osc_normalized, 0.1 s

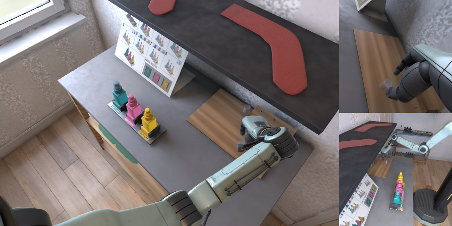R 701 99 72, 1 2 -100, 54 84 2, 23, tips 20 27 149, 19 86 150, 8 52 89, -13 48 80. Base. Camera 237 -91 888, 30 46 -83, 83 -56 -1

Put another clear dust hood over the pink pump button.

[-0.005, -0.002, -0.030, 0.000, 0.000, 0.000, 0.60, 0.000, 0.000, 0.000, 0.000, 0.000, 0.000, 0.000, 0.000, 0.000, 0.000, 0.000, 0.000, 0.000, 0.000, 0.000]
